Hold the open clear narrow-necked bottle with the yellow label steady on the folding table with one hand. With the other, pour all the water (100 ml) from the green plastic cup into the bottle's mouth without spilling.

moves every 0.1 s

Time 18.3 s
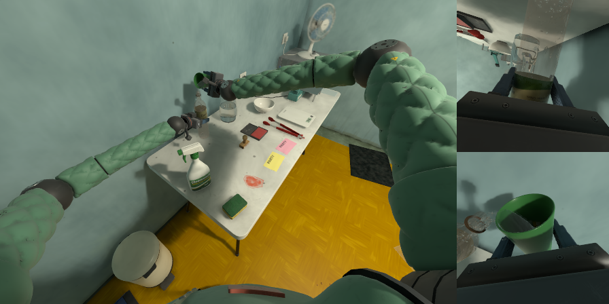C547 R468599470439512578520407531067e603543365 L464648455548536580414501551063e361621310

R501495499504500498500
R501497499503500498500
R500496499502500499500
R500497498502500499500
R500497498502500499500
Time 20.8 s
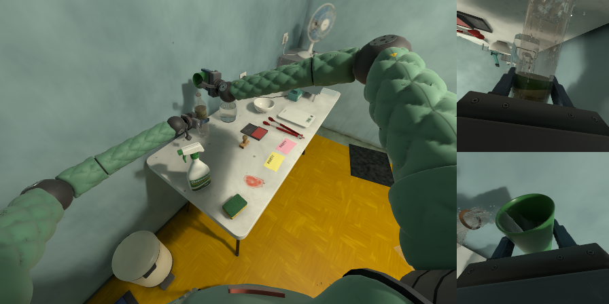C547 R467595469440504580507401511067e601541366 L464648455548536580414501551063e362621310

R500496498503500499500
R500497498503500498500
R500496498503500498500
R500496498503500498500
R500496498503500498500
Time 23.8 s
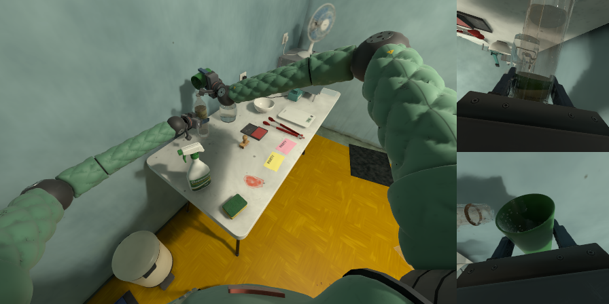C547 R466593467440496580493401490066e599539366 L464648455548536580414501551063e362621310

R507499501490500507500
R510500500487500508500
R511499499485500510500
R513501497484500511500
R514502494484500510500
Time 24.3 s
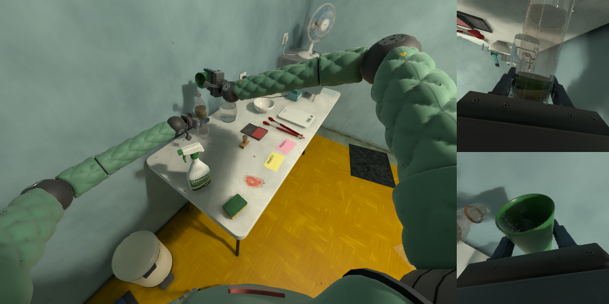C547 R471594466440506580511402515066e605540364 L464648455548536580414501551063e361621310

R514502491485499510500
R514503488485498510500
R515506486484498510500
R516505484484497510500
R517507481484496510500
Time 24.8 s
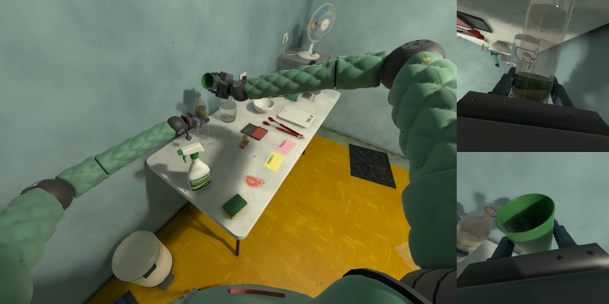C547 R479598460435517574526414543066e617542360 L464648456548536580414501551063e361621310

R516508478484496509500
R517509476484496509500
R517510474485495509500
R519512471484494508500
R519512468484493508500
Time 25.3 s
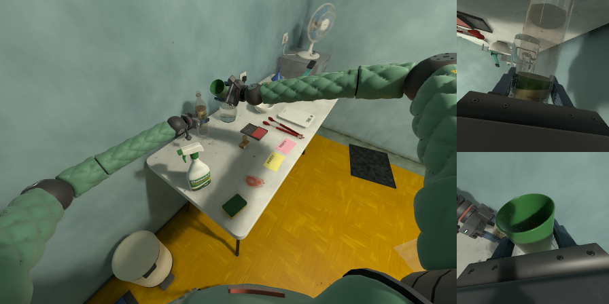C547 R489604447425526561534436569066e631547352 L464648456548536580414501551063e361621310

R519513466484493508500
R520517463483493507500
R520516461484492506500
R521519458484492506500
R523522456484491506500
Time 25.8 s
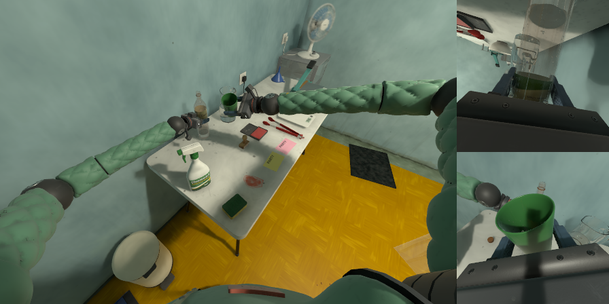C547 R500614426415532542530464588066e647554341 L464648456548536580414501551063e361621311

R522523455485491505500
R523526453486491504500
R521526454487491503500
R521528455488491502500e514511485
R521530455489492501500
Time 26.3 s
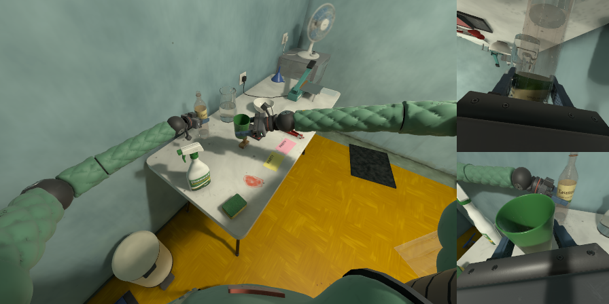C547 R512628403408534520517489598066e660561329 L464648456548536580414501551063e361621311

R520531457491493501500
R519533458493493501500
R518537460494494500500
R516537464496495500500
R514538468498497500500e504520491
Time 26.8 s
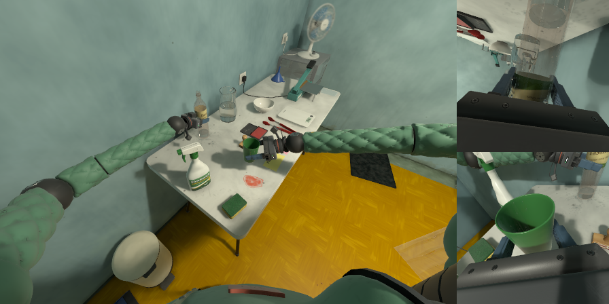C547 R522647383406534506507500600066e667569319 L464648456548536580414501551063e361621311

R511536475499498500500
R507533482
R505530487
R503526491
R502522494
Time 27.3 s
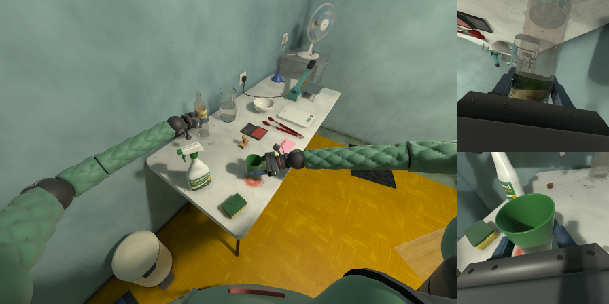C547 R525664375406534505505500600066e669579315 L464648456548536580414501551063e361621311

R501516497
R500511498
R499505499
hold
R499498499
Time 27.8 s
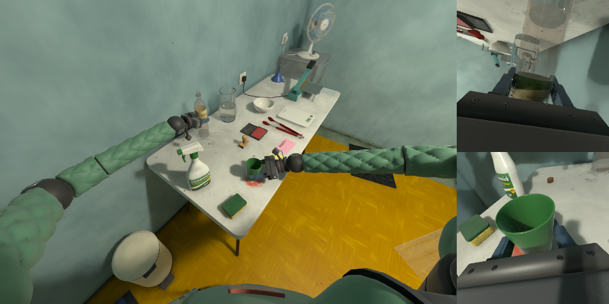C547 R525669375406534505505500600066e668583314 L464648456548536580414501551063e361621311

hold
hold
hold
R499499499
R498499500
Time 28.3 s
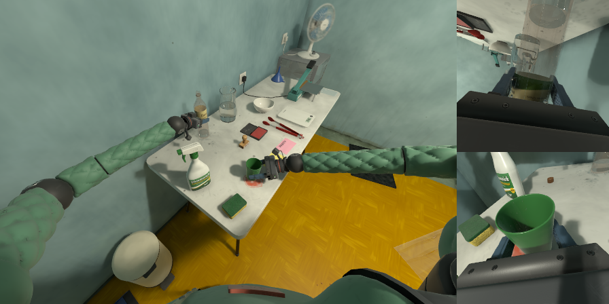C547 R525669375406534505505500600066e668583314 L464648456548536580414501551063e361621311

hold
hold
hold
hold
R499498499500500500525 L500498498500500500525
